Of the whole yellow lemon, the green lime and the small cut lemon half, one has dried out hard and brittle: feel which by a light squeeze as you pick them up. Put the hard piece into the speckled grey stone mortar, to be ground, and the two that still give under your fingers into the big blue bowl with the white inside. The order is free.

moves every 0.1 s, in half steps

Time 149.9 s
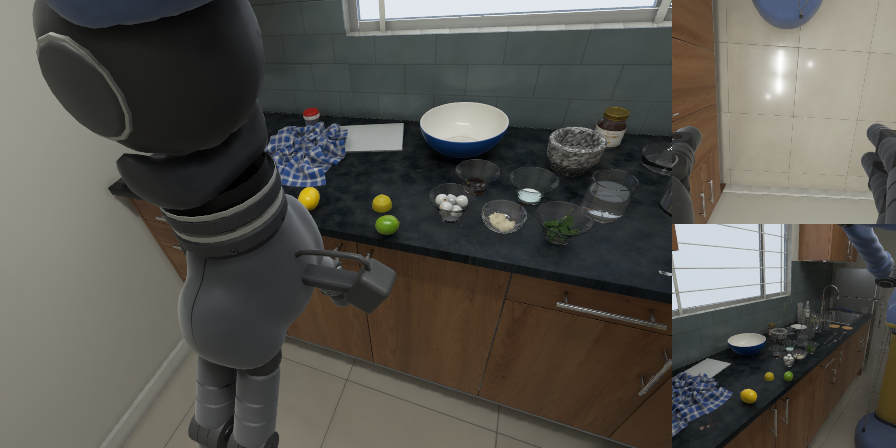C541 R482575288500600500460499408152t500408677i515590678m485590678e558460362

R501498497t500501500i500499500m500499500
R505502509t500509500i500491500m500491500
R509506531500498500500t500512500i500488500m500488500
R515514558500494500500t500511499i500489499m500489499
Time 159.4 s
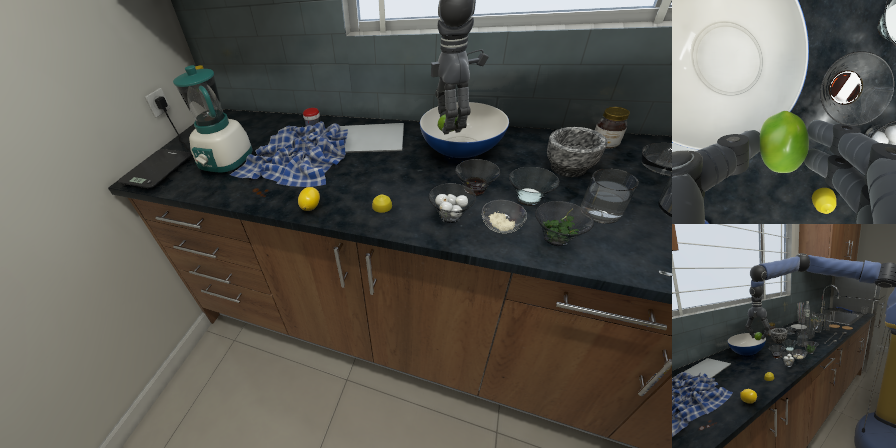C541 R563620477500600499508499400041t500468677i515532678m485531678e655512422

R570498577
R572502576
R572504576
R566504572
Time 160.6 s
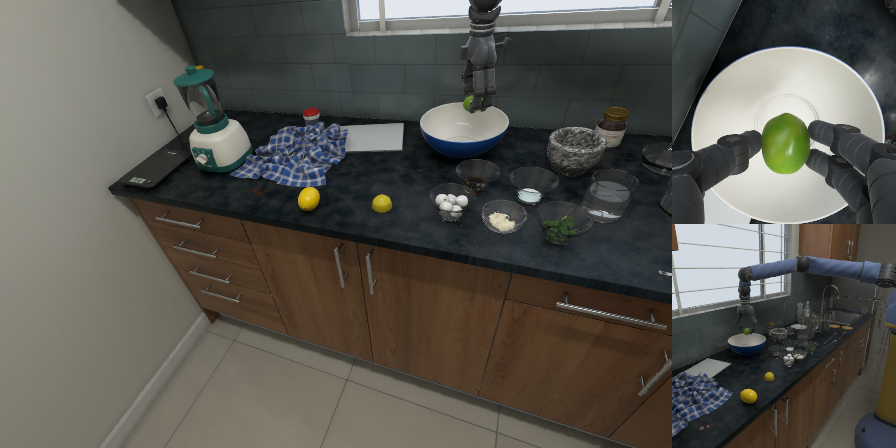C541 R587624504500600500508500400041t500469677i515532678m485531678e657515423

R511576496
R507592495
R507590495
R504572494
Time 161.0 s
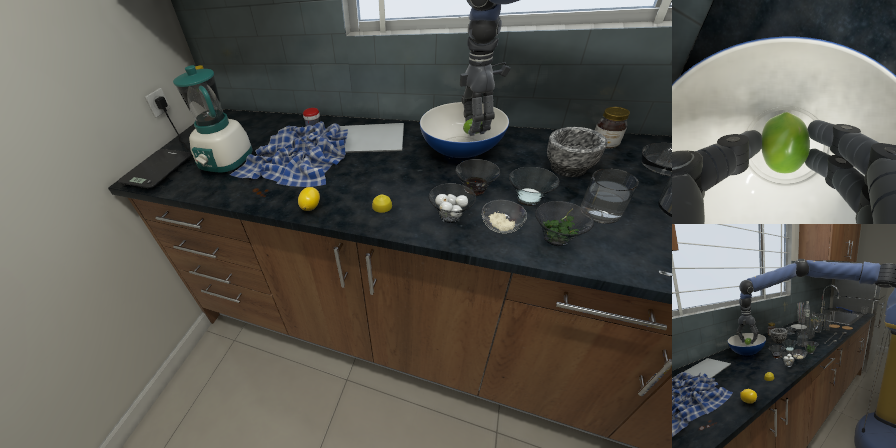C541 R588643504501600500508499400041t500469677i515532678m485531678e655522423

R502546495e484538504
R502526495
R503510497
hold
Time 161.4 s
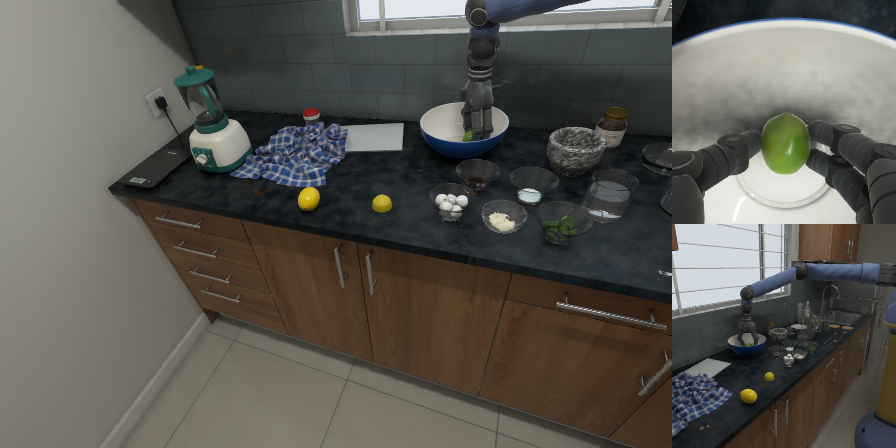C541 R589650504501600500508500400041t500469677i515532678m485531678e655526424

hold
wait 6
Rt500509497i500494498m500494498
R502494495t500503499i500498499m500498499
Rt500496500i500503500m500503500
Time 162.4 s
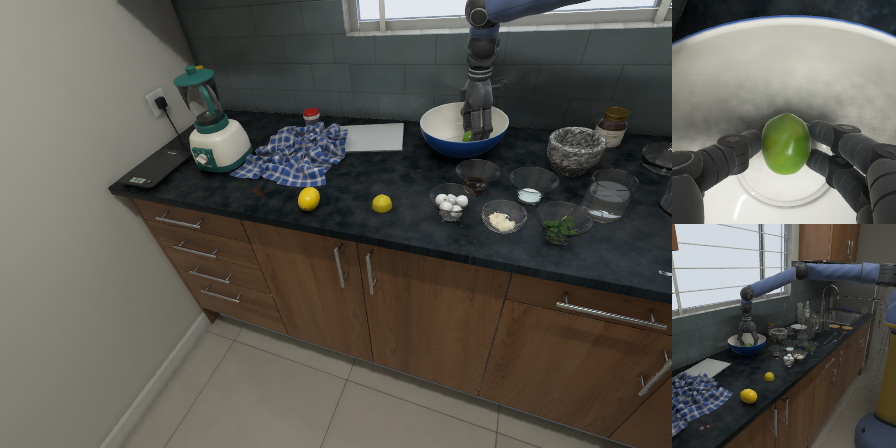C541 R589650504500600500508500400041t500468677i515532678m485532678e655526424

Rt500494500i500504500m500505500
R501494497t500494500i500504500
hold
Rt500499500i500501500
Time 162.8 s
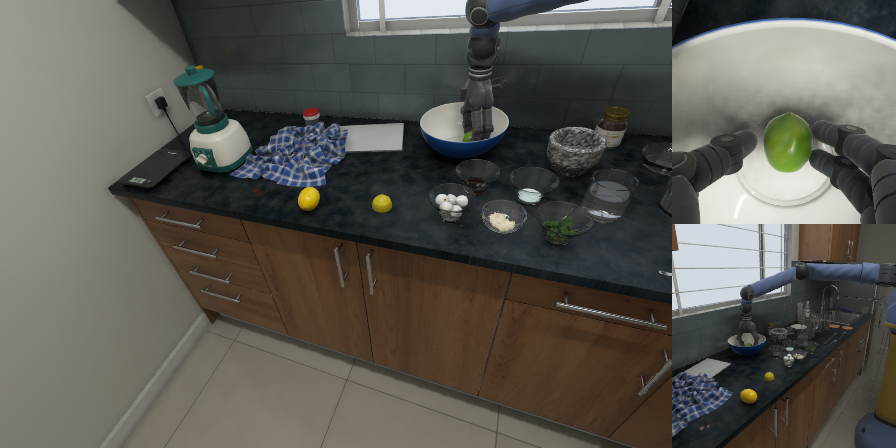C541 R589650504500600500508500400052t500462677i515537678m485537678e655526424

hold
hold
hold
R501472496t500492500i500508500m500508500
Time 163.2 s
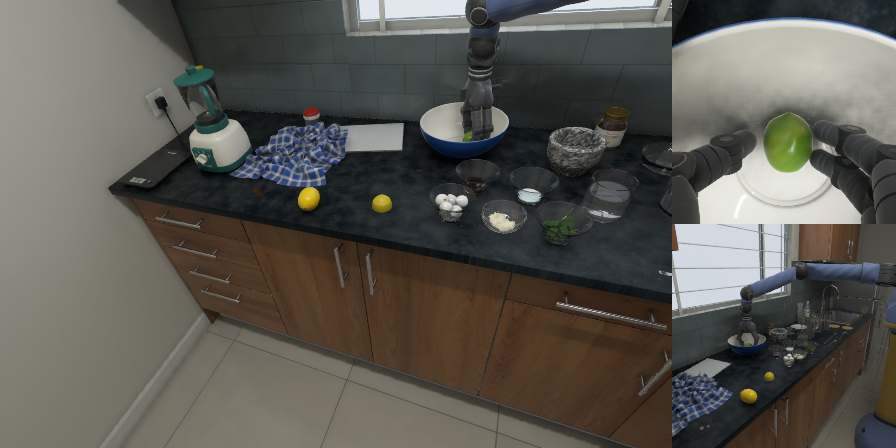C541 R589650504500600500508500400052t500462677i515537678m485537678e655526424

R501446496
R500420494t500493500
R497408492
R485410488500496500500
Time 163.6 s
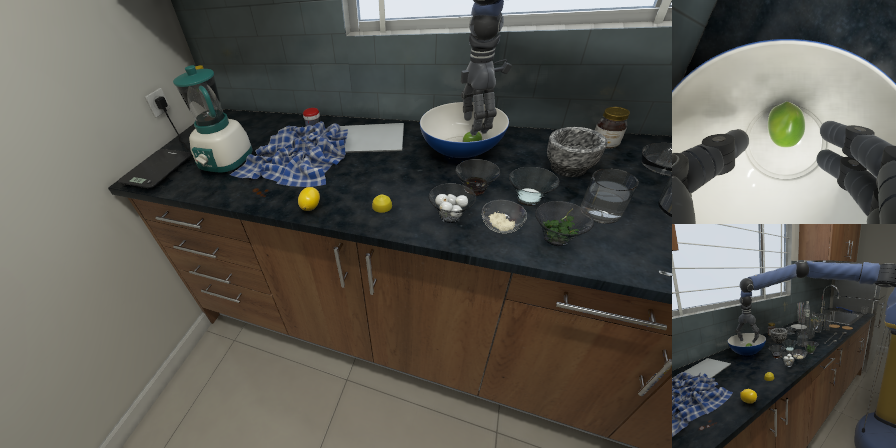C541 R588636503500600500508500400067t500454677i515544678m485544678e659522423

R471420485500490500500
R444434475502484499500
R419450465502480499500
R404470458502478499500e425476499
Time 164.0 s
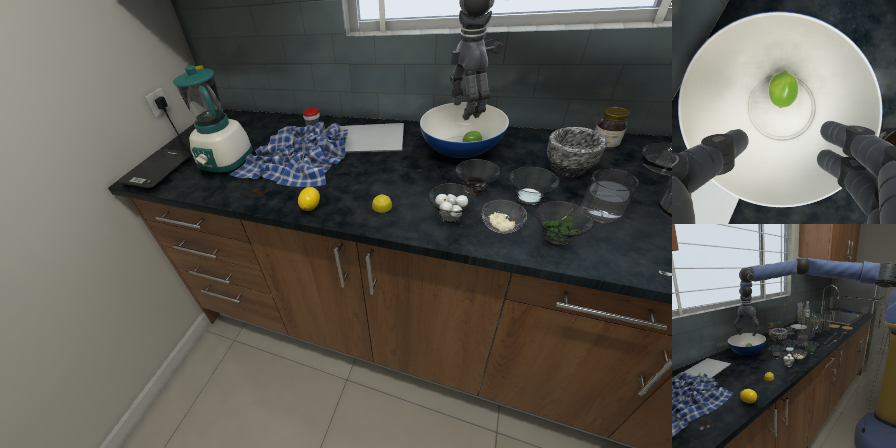C541 R577622499499600501519502402068t500454677i515544678m485544678e655517423

R402490457502476499500
R402498457502472499500
R402504457503472501500
R400504457503470501500
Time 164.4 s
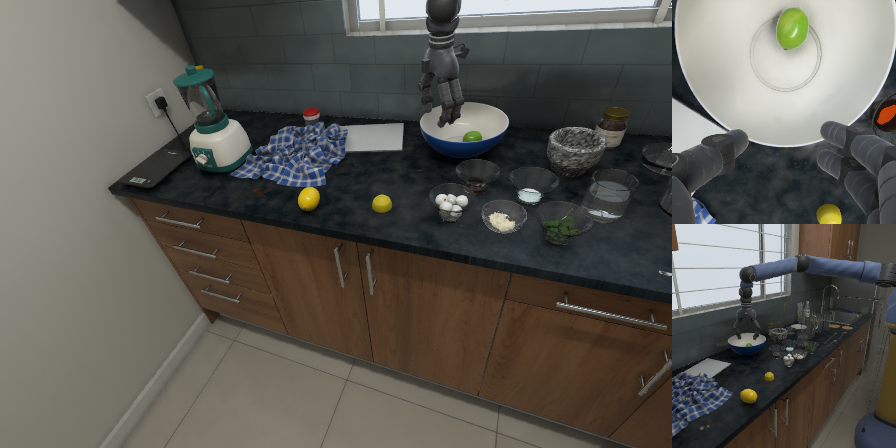C541 R555622491500600503538503407068t500454677i515544678m485544678e640513422

R402504457503470501500
R400502457503470503500
R400502457503468503500
R402502457503468501500e408498482
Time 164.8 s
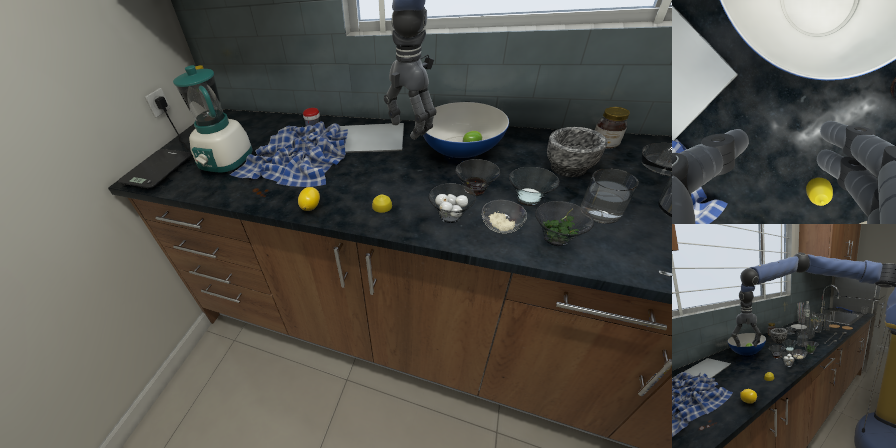C541 R533623482498600504558505419068t500454677i515544678m485544678e624513420

R402504457503468501500e407496478
R402502457503468503500
R402504457503470503500
R402502459503470501500
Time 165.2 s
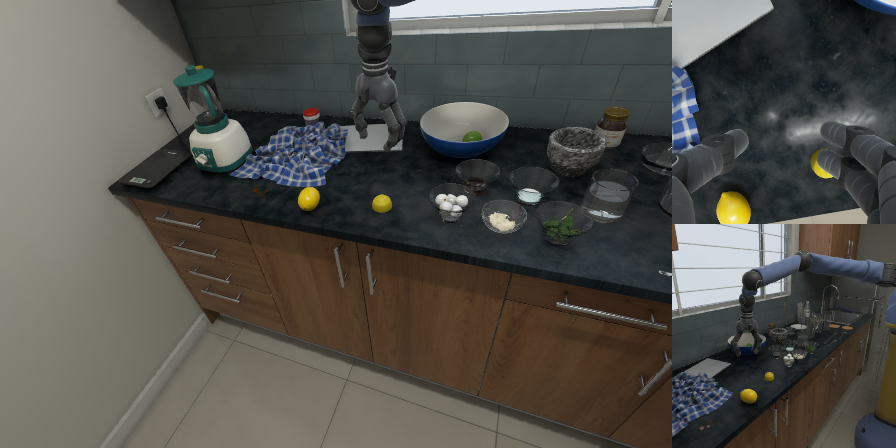C541 R511625474496600505575506435068t500454677i515544678m485544678e607511415

R400502457503470501500
R400502457503472503500
R402504457503472503500
R402502457503474503500
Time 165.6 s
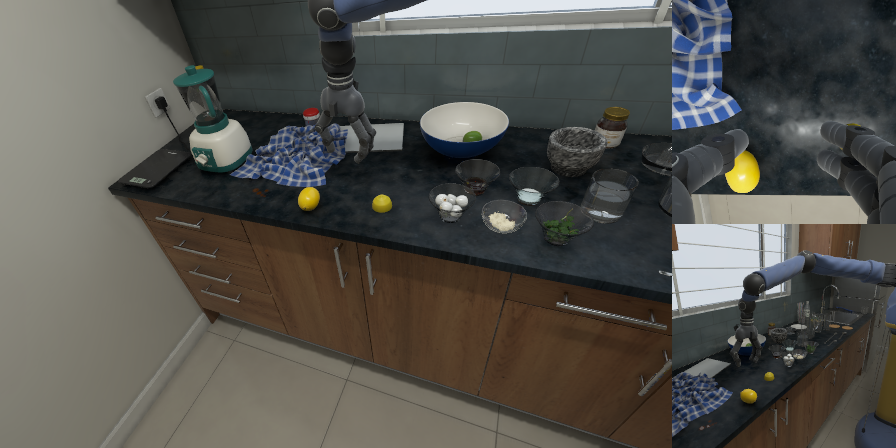C541 R489627466495600506588508453068t500454677i515544678m485544678e588512408

R402504457504476501500
R402504457503478501500
R407502459503480501500
R429502468503486501500
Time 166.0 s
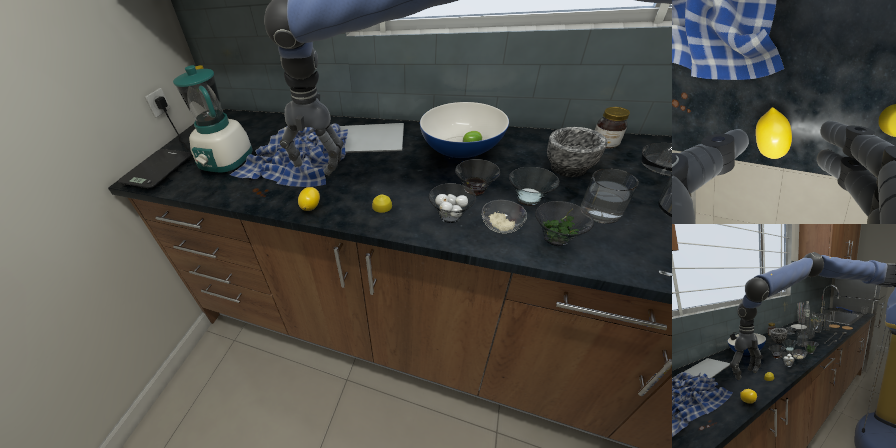C541 R468628457494600506594508468068t500454677i515544678m485544678e567517395

R453498476503492503500
R481498488
R498496494501498502500
hold
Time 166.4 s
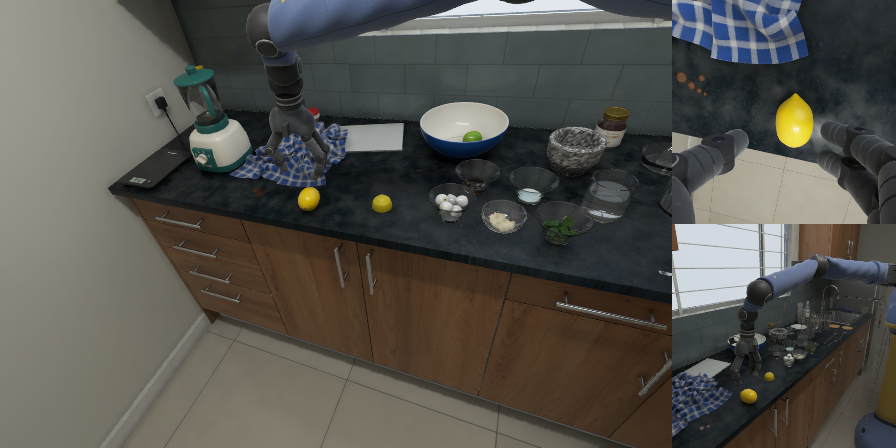C541 R461629455492599507596509472068t500454677i515544678m485544678e561518391

R503496497
R502496495
R502500495
R504516494503498501500
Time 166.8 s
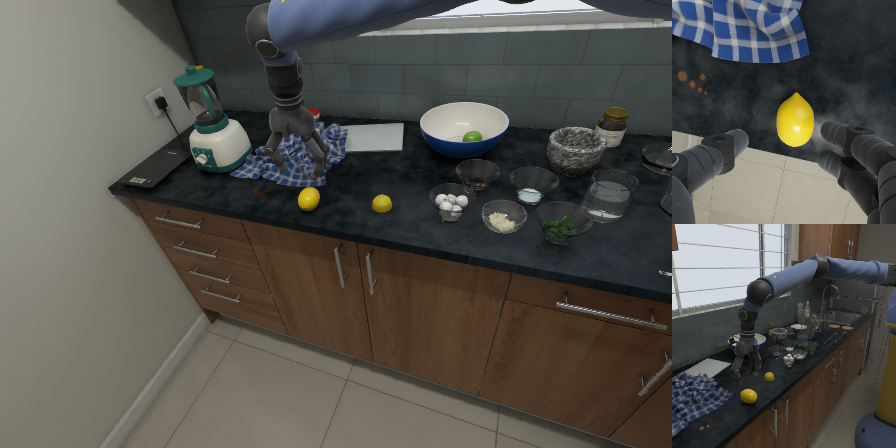C541 R461629455492599507596509472068t500454677i515544678m485544678e561518391

R506538494503494501500
R507554495505492502500e499550504
R502560495506492504500
R505560496
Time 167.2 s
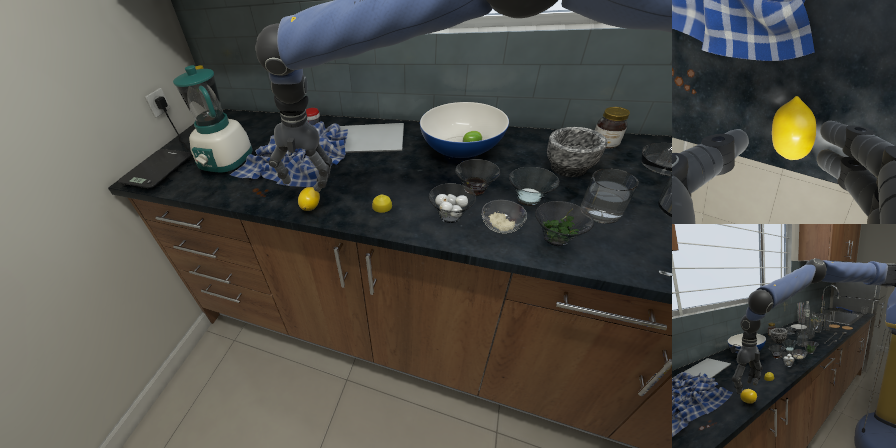C541 R461640455490599509597512477068t500454677i515544678m485544678e563524394

R502556495
R502544493
R502530495
R504512499
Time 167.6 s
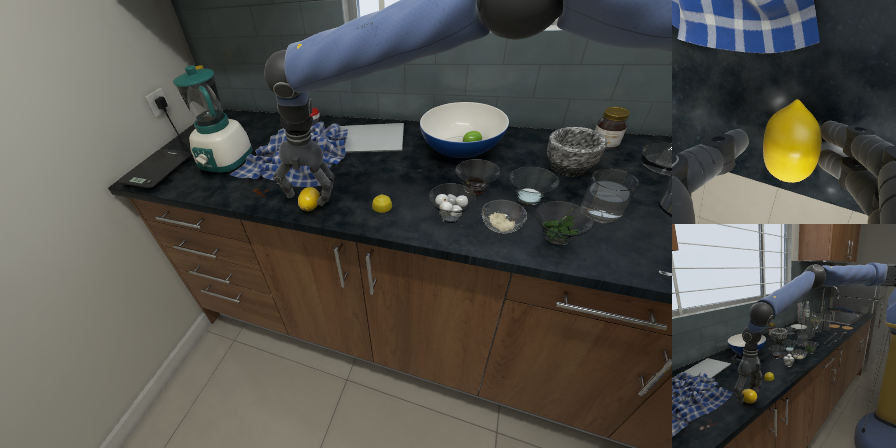C541 R461650454490599509597512478069t500454677i515545678m485545678e563531393

R503502497
hold
hold
hold
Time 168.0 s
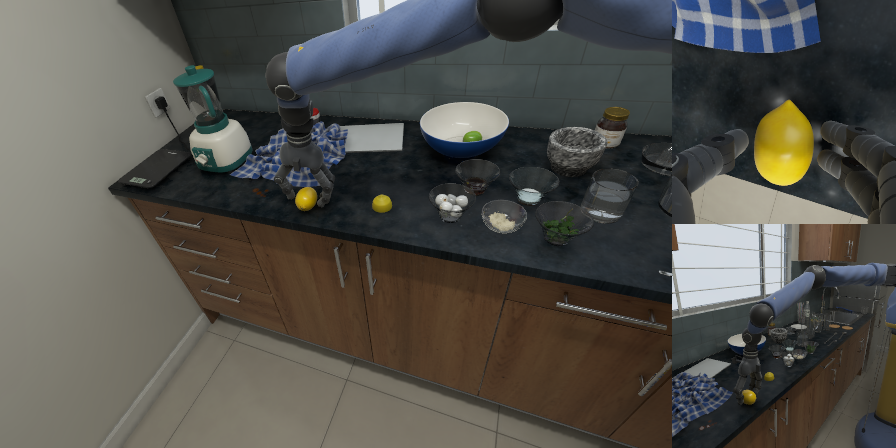C541 R461651454490599510597512478068t500454677i515545678m485545678e563531393

Rt500503500i500497500m500497500
Rt500505500i500495500m500495500
Rt500505500i500495500m500495500
Rt500505500i500495500m500495500
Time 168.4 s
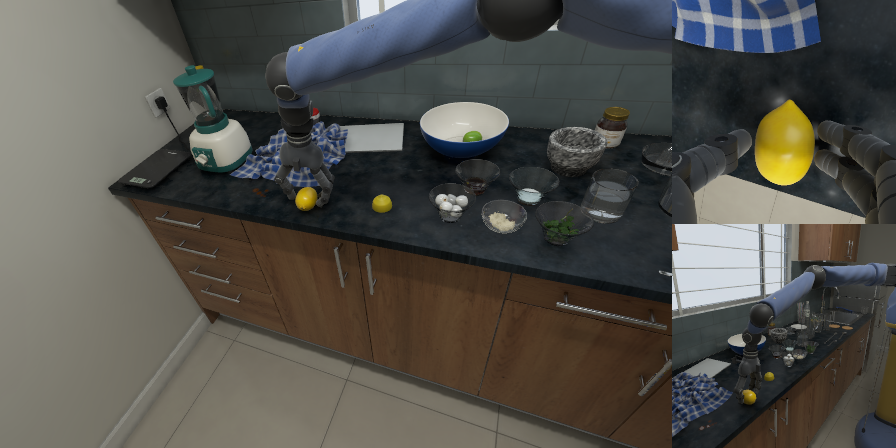C541 R461651454490599510597512478061t500458677i515541678m485541678e563531393

Rt500505500i500495500m500495500
Rt500505500i500495500m500495500
Rt500506500i500495500m500495500
Ri500494500m500494500
Rt500501499
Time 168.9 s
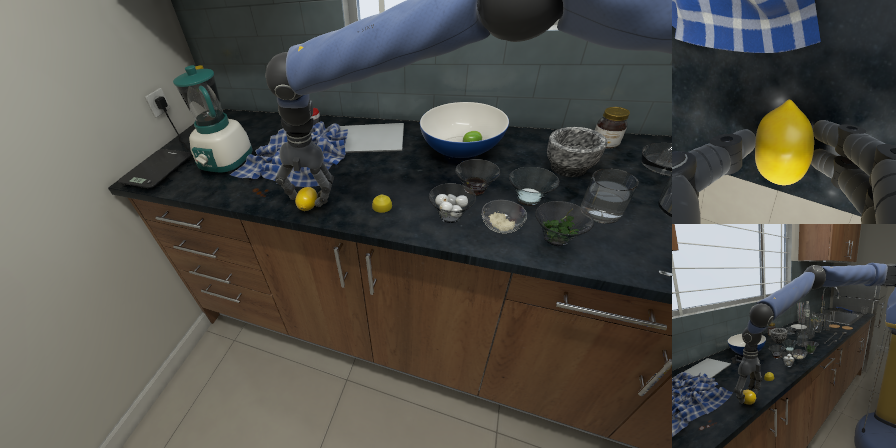C541 R461651454490599510597512478053t500461677i515537679m485538679e563531393

Ri500494499m500498499
Rt500504499i500498499m500498499
Rt500506499i500497499m500497499
hold
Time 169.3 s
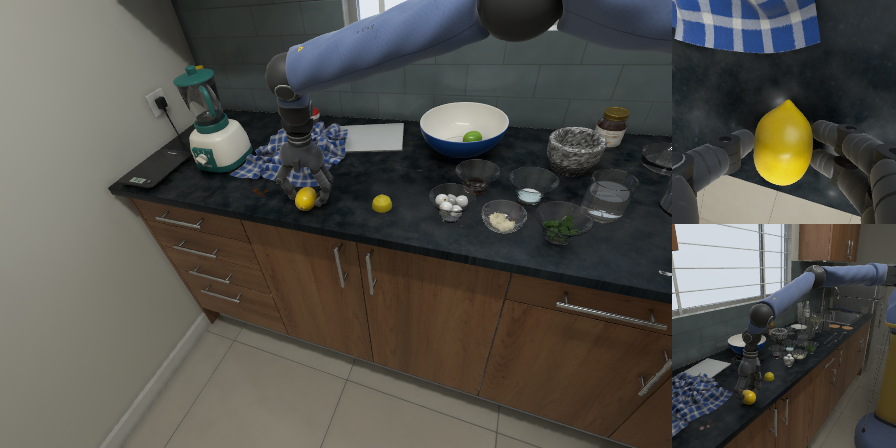C541 R461651454490599510597512478054t500460677i515536678m485537678e563531393

hold
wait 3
R505496496
hold
hold
